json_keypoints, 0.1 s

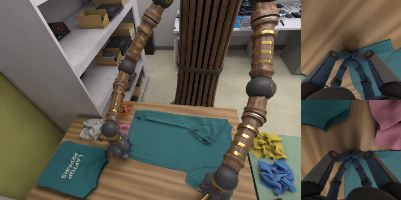R 761 -338 799, 0 0 -100, -78 62 0, 15, tips 0 -15 179, 17 0 179, 0 19 179, -17 0 179. L 829 179 799, 0 0 -100, 14 -99 0, 13, tips 0 16 178, 17 0 179, 0 -16 179, -18 0 179. Base. Camera 1037 39 1699, -60 -30 -74, -32 94 -11
{"right": {"points": [760.8, -338.3, 919.4, 774.2, -349.3, 799.3, 747.0, -327.5, 799.4], "thumb": [0.0, -15.0, 178.8], "index": [16.6, 0.3, 178.9], "middle": [-0.2, 19.4, 178.7], "ring": [-17.3, 0.1, 178.9]}, "left": {"points": [828.9, 179.1, 919.4, 831.7, 163.0, 799.4, 827.0, 195.4, 799.4], "thumb": [0.0, 15.9, 178.5], "index": [16.6, -0.1, 179.0], "middle": [-0.2, -16.5, 179.3], "ring": [-18.1, 0.3, 178.7]}, "base": [0.0, 0.0, 0.000]}

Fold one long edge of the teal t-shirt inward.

{"right": {"points": [760.6, -338.1, 915.9, 768.2, -344.4, 795.8, 752.6, -331.9, 795.9], "thumb": [0.0, -10.0, 178.8], "index": [11.6, 0.3, 178.9], "middle": [-0.2, 14.4, 178.7], "ring": [-12.3, 0.1, 178.9]}, "left": {"points": [828.4, 179.1, 916.0, 830.1, 169.6, 796.0, 827.3, 189.4, 796.0], "thumb": [0.0, 11.9, 178.5], "index": [11.6, 0.0, 179.0], "middle": [-0.2, -10.5, 178.3], "ring": [-13.1, 0.3, 178.7]}, "base": [-0.2, 0.0, 0.000]}
